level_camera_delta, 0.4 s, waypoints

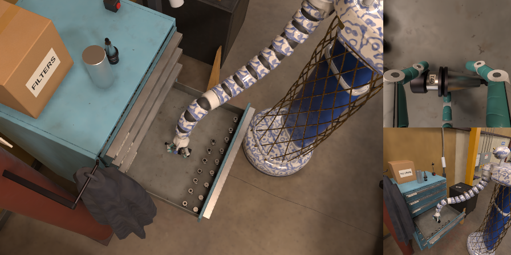R -26 1968 630, -11 97 -23, -64 10 76, 83, tips 0 -49 146, 43 25 147, -43 25 147. Camera 2008, 2 93 36, 100 -2 0

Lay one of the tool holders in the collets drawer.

R500500500500509500499t500500500i500500500m501499500
